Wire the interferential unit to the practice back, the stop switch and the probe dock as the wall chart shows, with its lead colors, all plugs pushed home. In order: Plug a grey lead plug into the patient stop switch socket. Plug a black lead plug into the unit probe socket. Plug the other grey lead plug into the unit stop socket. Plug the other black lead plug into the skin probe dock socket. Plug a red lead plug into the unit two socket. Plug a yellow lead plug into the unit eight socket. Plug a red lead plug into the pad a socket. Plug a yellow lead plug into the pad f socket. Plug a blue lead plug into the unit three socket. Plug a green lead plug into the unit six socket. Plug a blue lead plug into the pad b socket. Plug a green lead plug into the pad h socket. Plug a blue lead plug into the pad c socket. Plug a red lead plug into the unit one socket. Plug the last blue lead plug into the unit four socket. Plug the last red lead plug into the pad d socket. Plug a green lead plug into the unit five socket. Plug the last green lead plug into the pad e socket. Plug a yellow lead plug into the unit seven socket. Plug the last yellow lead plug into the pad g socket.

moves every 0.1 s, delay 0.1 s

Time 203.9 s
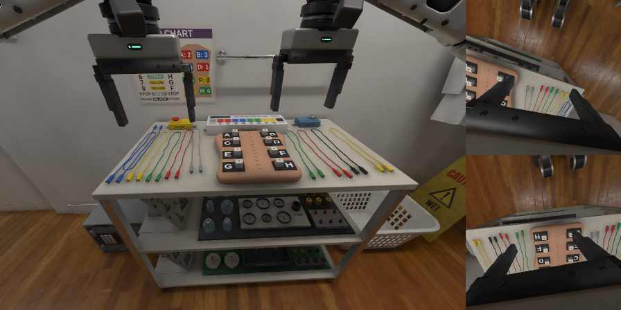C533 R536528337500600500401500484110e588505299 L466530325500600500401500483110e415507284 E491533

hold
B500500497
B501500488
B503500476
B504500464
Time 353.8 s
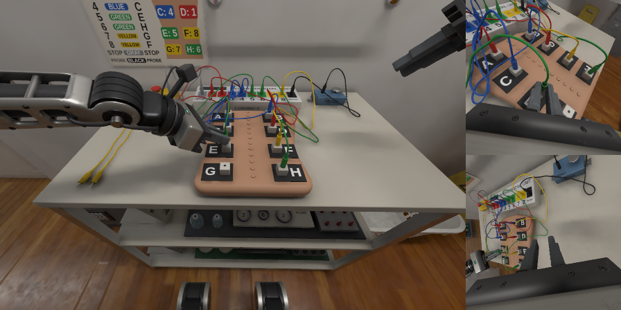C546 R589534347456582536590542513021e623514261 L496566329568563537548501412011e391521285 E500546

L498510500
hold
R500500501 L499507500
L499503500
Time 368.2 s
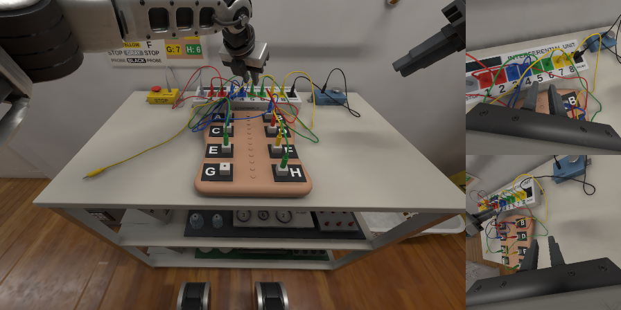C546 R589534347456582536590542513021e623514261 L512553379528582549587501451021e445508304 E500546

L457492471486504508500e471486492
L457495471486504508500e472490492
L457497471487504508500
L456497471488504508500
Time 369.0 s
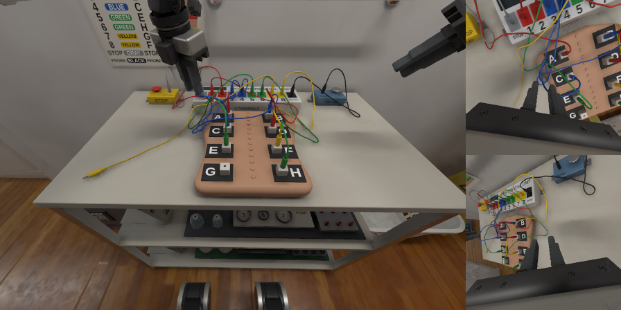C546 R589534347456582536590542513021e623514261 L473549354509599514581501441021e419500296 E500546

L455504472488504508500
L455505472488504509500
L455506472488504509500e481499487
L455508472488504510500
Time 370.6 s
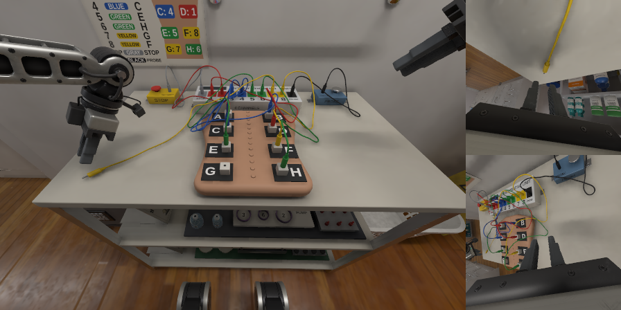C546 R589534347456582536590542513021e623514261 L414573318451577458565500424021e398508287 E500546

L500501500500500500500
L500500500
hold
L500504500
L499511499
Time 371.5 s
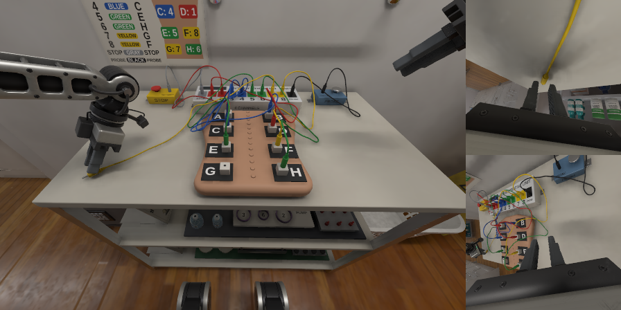C546 R589534347456582536590542513021e623514261 L413581317451576458565500424021e397512288 E500546

L500508500
L500503500
hold
hold
L500500500500500500480
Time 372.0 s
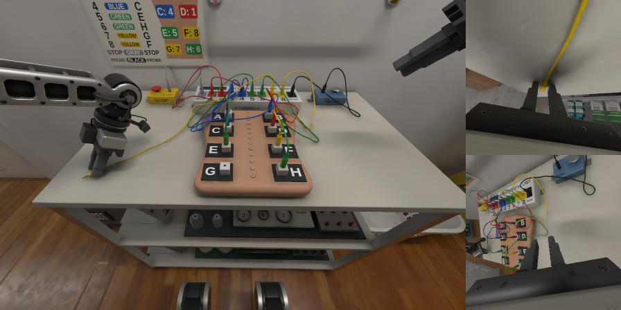C546 R589534347456582536590542513021e623514261 L413584317451577458565500424021e398514289 E500546

hold
hold
hold
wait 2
L501488500
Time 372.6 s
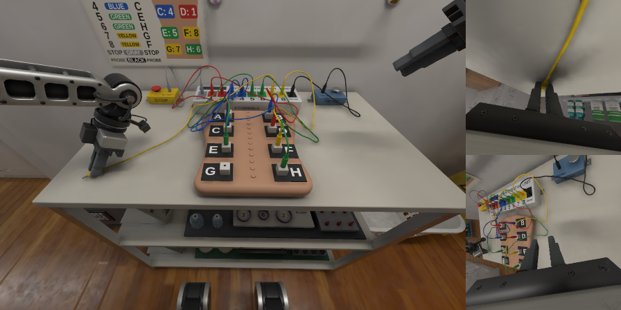C546 R589534347456582536590542513021e623514261 L413584317451577458565500424011e398514289 E500546

L504475500501500499500
L509467499505502494500e492482487
L512465499508503489500e487480480
L517465499510504487500
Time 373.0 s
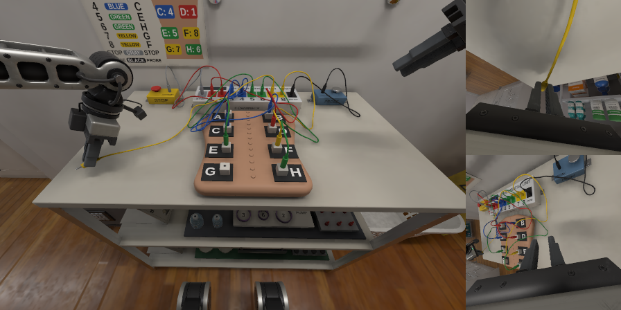C546 R589534347456582536590542513021e623514261 L416573317455582463564500423011e396510286 E500546

L522467498510504487500
L527469498510504486500
L530471498510504486500
L532474498509505486500
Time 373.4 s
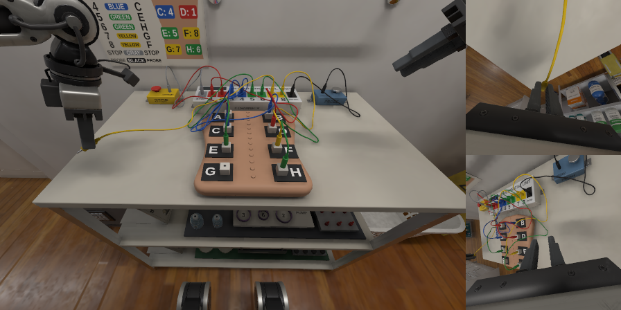C546 R589534347456582536590542513021e623514261 L426558316472594480558500419011e391503277 E500546

L535478498509505485500
L537481498509504485500
L538482498509504485500e500493495
L540485498508504485500
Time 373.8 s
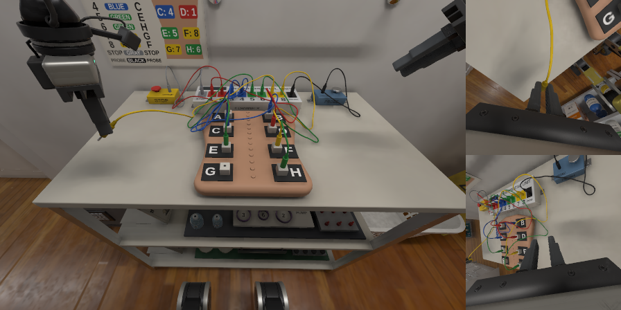C546 R589534347456582536590542513021e623514261 L442549315493600495553500415011e389501274 E500546

L541488497508504485500
L540491498508505485500
L540493498508505485500
L540496497508504484500
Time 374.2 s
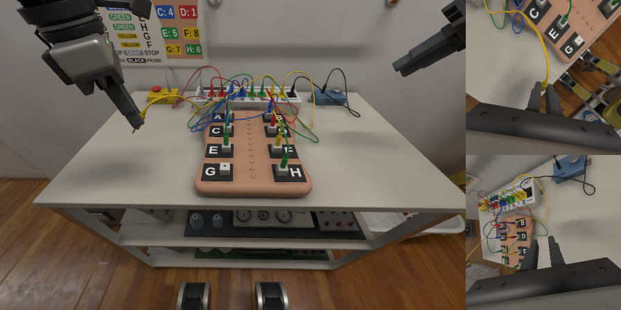C546 R589534347456582536590542513021e623514261 L460543314515598508546500411011e390500274 E500546

L539499498508504484500e499503501
L536501498507505484500
L534504498507505484500
L532507499507504483500
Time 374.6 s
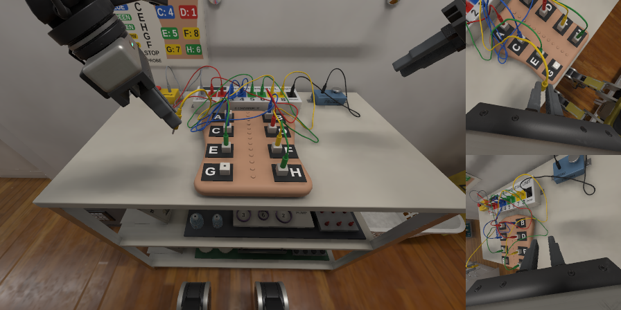C546 R589534347456582536590542513021e623514261 L477543313539590517540500408011e390501275 E500546

L529509499506504483500
L525512499506504484500
L522516499506504484500
L517519499505504485500
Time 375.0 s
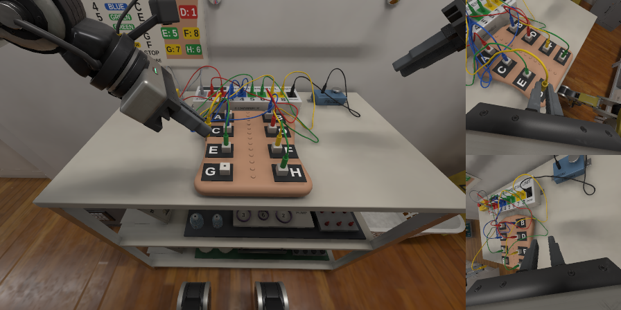C546 R589534347456582536590542513021e623514261 L490548312561576522534500406011e388508276 E500546

L513521499505504487500e493519499
L509522499503503492500e497512501
L505520499501501497500
L502512499
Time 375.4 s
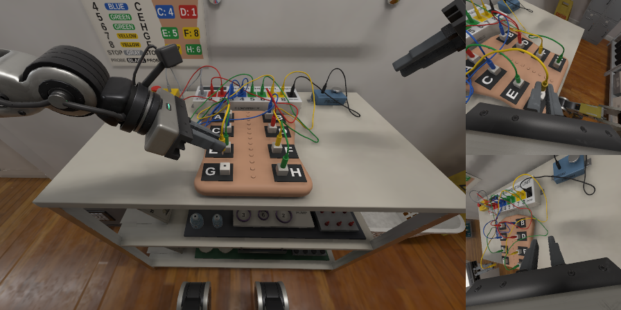C546 R589534347456582536590542513021e623514261 L495557312574564522529500404011e386515277 E500546

L501504500
hold
hold
L499504499
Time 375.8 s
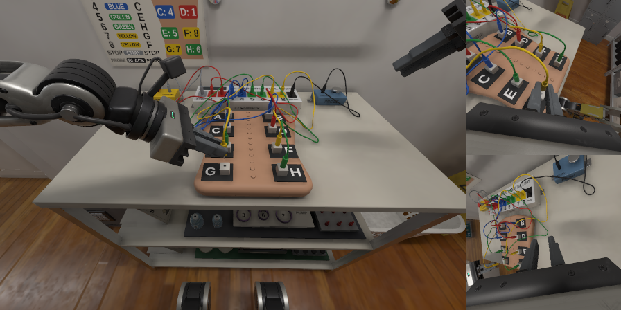C546 R589534347456582536590542513021e623514261 L496559312574564522529500404011e387516278 E500546

L499508497
L500509497
L500508499
L500506500
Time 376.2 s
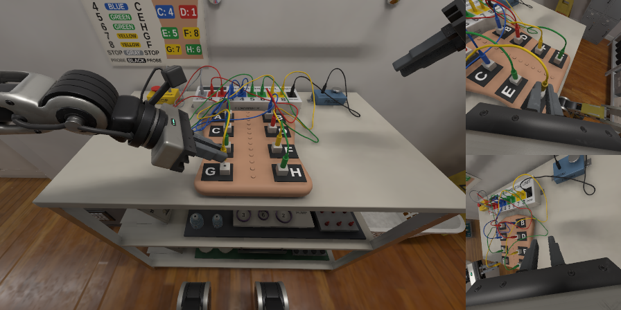C546 R589534347456582536590542513021e623514261 L495562311574564522529500404011e386517278 E500546

L500506500
L500506500
L500506500
L499505500500499500500
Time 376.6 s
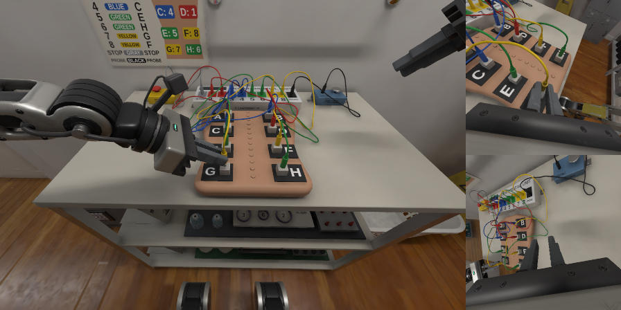C546 R589534347456582536590542513021e623514261 L496564311574564522529500404011e386519278 E500546

hold
hold
hold
L499506500
